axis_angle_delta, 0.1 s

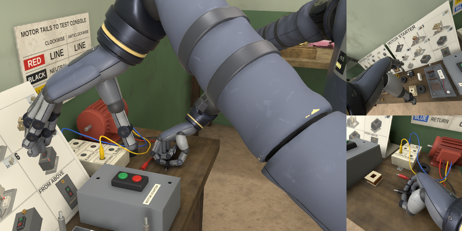R 489 -142 777, 9 49 -87, 98 -18 0, 0, tips 18 36 105, 18 58 107, 6 43 72, -10 40 63, -21 39 57. L 578 261 1067, 0 0 -100, -100 0 0, 96, tips 15 12 123, 21 -106 124, 4 -106 125, -13 -107 122, -28 -104 102. Base. Camera 451 658 1275, 3 -92 -39, -100 -3 1

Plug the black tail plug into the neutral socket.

right position: 0.0 0.0 1.0; thumb: 0.0 0.3 -0.1; index: 0.0 -0.4 -0.1; middle: 0.0 0.0 -0.3; ring: 0.0 0.0 -0.3; little: 0.1 0.1 -0.2
left position: 0.0 0.0 0.0
base: 0.0 0.0 0.0
